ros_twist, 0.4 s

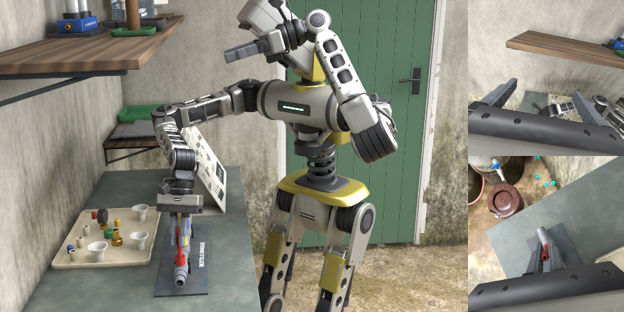R 546 -39 916, 34 21 -92, 51 -86 -1, 12. L 431 59 1381, 68 -68 -28, -71 -70 -5, 110. Base. Camera 1276 879 1529, -68 -66 -32, -69 73 -3

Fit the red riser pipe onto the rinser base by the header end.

right_twist: {linear: {x: 0.001, y: -0.001, z: -0.033}, angular: {x: 0.00, y: 0.00, z: 0.00}}
right_gripper: {position: 0.000}
left_twist: {linear: {x: 0.000, y: 0.000, z: 0.000}, angular: {x: 0.00, y: 0.00, z: 0.00}}
left_gripper: {position: 0.110}
cmd_vel: {linear: {x: 0.000, y: 0.000}, angular: {z: 0.000}}
